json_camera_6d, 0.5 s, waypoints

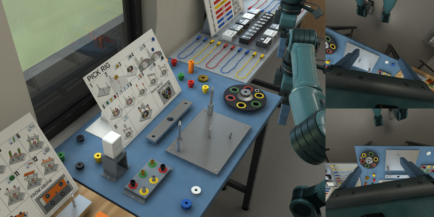R 401 -212 1245, 1 78 63, -34 59 -73, 110. L 343 -4 1046, 1 78 63, -34 60 -73, 110. Base. Camera 1780, -1 -78 -63
{"right": {"position": [0.401, -0.212, 1.245], "rotation": [0.940, 0.209, -0.271, -0.342, 0.595, -0.727], "gripper": 0.110}, "left": {"position": [0.343, -0.004, 1.046], "rotation": [0.940, 0.207, -0.270, -0.340, 0.597, -0.727], "gripper": 0.110}, "base": [0.000, 0.000, 0.000]}

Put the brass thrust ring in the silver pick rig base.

{"right": {"position": [0.401, -0.195, 1.259], "rotation": [0.940, 0.209, -0.271, -0.342, 0.594, -0.728], "gripper": 0.110}, "left": {"position": [0.343, 0.014, 1.060], "rotation": [0.940, 0.207, -0.270, -0.340, 0.597, -0.726], "gripper": 0.110}, "base": [0.000, 0.000, 0.000]}
